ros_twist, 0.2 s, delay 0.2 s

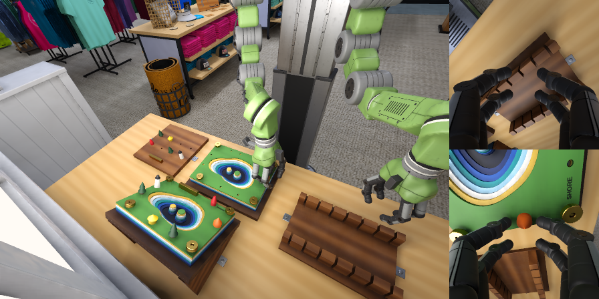R 485 99 68, 3 17 -98, -98 17 0, 33, tips 19 -24 146, 18 24 147, -18 25 147, -18 -25 147. L 474 391 131, 0 -1 -100, 67 74 -1, 34, tips 18 25 147, 18 -25 147, -18 -24 146, -18 24 146. Base. Camera 873 235 622, -55 -44 -71, -54 83 -10

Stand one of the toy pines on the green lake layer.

right_twist: {linear: {x: 0.000, y: -0.024, z: 0.046}, angular: {x: 0.00, y: 0.00, z: 0.00}}
right_gripper: {position: 0.028}
right_thumb: {thumb_x: 0.000, thumb_y: 0.013, thumb_z: -0.002}
right_index: {index_x: 0.000, index_y: -0.023, index_z: -0.005}
right_middle: {middle_x: 0.000, middle_y: -0.028, middle_z: -0.005}
right_ring: {ring_x: 0.000, ring_y: 0.021, ring_z: -0.005}
left_twist: {linear: {x: 0.000, y: 0.000, z: 0.000}, angular: {x: 0.00, y: 0.00, z: 0.00}}
left_gripper: {position: 0.033}
left_thumb: {thumb_x: 0.000, thumb_y: 0.000, thumb_z: 0.000}
left_index: {index_x: 0.000, index_y: 0.000, index_z: 0.000}
left_middle: {middle_x: 0.000, middle_y: 0.000, middle_z: 0.000}
left_ring: {ring_x: 0.000, ring_y: 0.000, ring_z: 0.000}
cmd_vel: {linear: {x: 0.000, y: 0.000}, angular: {z: 0.00}}
